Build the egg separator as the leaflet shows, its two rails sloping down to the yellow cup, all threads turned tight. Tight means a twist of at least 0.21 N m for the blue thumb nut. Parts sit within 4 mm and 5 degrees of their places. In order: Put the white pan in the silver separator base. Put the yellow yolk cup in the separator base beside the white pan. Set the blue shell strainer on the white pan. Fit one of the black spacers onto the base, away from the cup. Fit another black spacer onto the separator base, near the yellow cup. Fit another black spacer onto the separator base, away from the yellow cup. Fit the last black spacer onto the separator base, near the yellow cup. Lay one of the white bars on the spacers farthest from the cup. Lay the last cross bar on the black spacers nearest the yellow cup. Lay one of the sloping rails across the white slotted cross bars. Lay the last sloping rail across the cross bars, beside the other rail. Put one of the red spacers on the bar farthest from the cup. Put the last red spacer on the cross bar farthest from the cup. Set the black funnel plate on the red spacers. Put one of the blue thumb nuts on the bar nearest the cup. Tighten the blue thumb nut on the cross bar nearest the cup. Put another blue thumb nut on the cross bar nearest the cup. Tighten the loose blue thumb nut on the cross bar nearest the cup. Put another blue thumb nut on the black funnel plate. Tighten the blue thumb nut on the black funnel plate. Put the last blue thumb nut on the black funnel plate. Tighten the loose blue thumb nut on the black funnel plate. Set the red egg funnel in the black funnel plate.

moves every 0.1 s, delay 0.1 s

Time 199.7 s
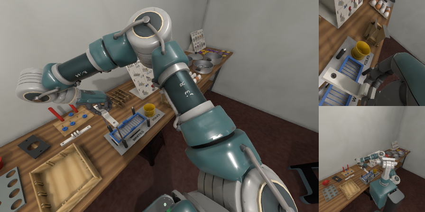C545 R434591331503600500567498575016t515529624i524560626m506561625r490543556l478542551e494518322 E465545

R500502498
R500503498
R500503498
R500504498
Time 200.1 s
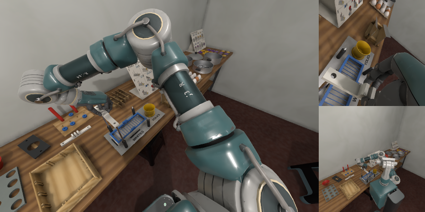C545 R434592331503600500567498575016t515529624i524560626m506561625r490543556l478542551e494519322 E465545

R500504498
R500505498
R500505499
R500505499
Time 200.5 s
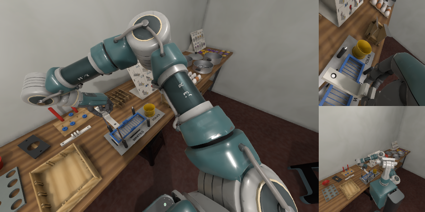C545 R434594330503600500567498575016t515529624i524560626m506561625r490543556l478542551e493519322 E465545

R500504499
R500504498
hold
hold
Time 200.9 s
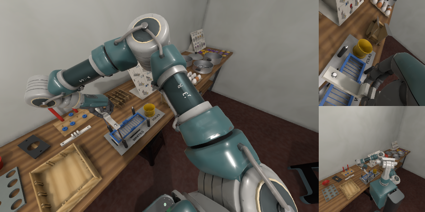C545 R434596331503600500567498575016t515529624i524560626m506561626r490543556l478542551e493521322 E465545

hold
R499515499
R499530499
R500539499e489519503
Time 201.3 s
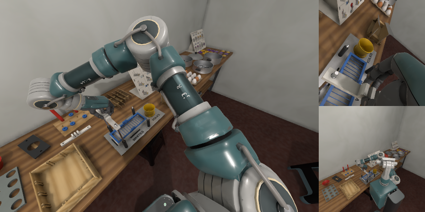C545 R434600331503600500567498575017t515529624i524560626m506561625r490543556l478542551e492522323 E465545

R499538499501500500500
R500537498
R500537498
R500532499
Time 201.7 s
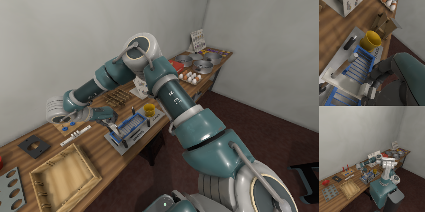C545 R434615330503600500567498575017t515529624i524560626m506561625r490543556l478542551e488530324 E465545

R500528499
R500521499
R500517499e497518503
R500512499e500517504
